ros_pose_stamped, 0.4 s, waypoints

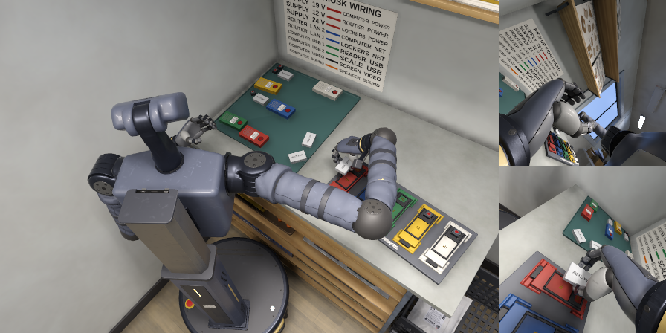R 262 -492 95, 1 1 -100, 61 79 1, 34, tips 15 22 124, 24 71 126, 6 71 125, -10 43 56, -22 41 51. L 268 -23 281, -52 -77 38, -85 41 -34, 52, tips 15 -14 124, 21 -80 125, 4 -80 125, -12 -81 122, -27 -83 109. Base. Camera -494 -379 1154, 57 17 -80, 9 -99 -15
right_pose: {position: {x: 0.2623, y: -0.4920, z: 0.0950}, orientation: {x: 0.321, y: 0.947, z: 0.005, w: 0.002}}
right_gripper: {position: 0.0344}
right_thumb: {thumb_x: 0.0149, thumb_y: 0.0218, thumb_z: 0.1243}
right_index: {index_x: 0.0236, index_y: 0.0710, index_z: 0.1257}
right_middle: {middle_x: 0.0057, middle_y: 0.0713, middle_z: 0.1253}
right_ring: {ring_x: -0.0100, ring_y: 0.0431, ring_z: 0.0556}
right_little: {little_x: -0.0217, little_y: 0.0413, little_z: 0.0507}
left_pose: {position: {x: 0.2683, y: -0.0232, z: 0.2810}, orientation: {x: 0.164, y: -0.532, z: 0.520, w: 0.648}}
left_gripper: {position: 0.0519}
left_thumb: {thumb_x: 0.0151, thumb_y: -0.0135, thumb_z: 0.1241}
left_index: {index_x: 0.0210, index_y: -0.0805, index_z: 0.1254}
left_middle: {middle_x: 0.0040, middle_y: -0.0803, middle_z: 0.1251}
left_ring: {ring_x: -0.0125, ring_y: -0.0808, ring_z: 0.1216}
left_little: {little_x: -0.0274, little_y: -0.0827, little_z: 0.1091}
base: {forward: 0.0000, left: 0.0000, turn_left: 0.000}

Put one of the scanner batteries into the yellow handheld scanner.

right_pose: {position: {x: 0.1629, y: -0.5972, z: 0.0946}, orientation: {x: 0.338, y: 0.941, z: -0.001, w: 0.000}}
right_gripper: {position: 0.0196}
right_thumb: {thumb_x: 0.0169, thumb_y: 0.0459, thumb_z: 0.1175}
right_index: {index_x: 0.0220, index_y: 0.0578, index_z: 0.1227}
right_middle: {middle_x: 0.0054, middle_y: 0.0603, middle_z: 0.1214}
right_ring: {ring_x: -0.0101, ring_y: 0.0434, ring_z: 0.0554}
right_little: {little_x: -0.0213, little_y: 0.0413, little_z: 0.0507}
left_pose: {position: {x: 0.2683, y: -0.0233, z: 0.2811}, orientation: {x: 0.164, y: -0.532, z: 0.520, w: 0.648}}
left_thumb: {thumb_x: 0.0152, thumb_y: -0.0128, thumb_z: 0.1240}
left_index: {index_x: 0.0210, index_y: -0.0804, index_z: 0.1250}
left_middle: {middle_x: 0.0040, middle_y: -0.0802, middle_z: 0.1248}
left_ring: {ring_x: -0.0125, ring_y: -0.0805, ring_z: 0.1216}
left_little: {little_x: -0.0280, little_y: -0.0835, little_z: 0.1097}
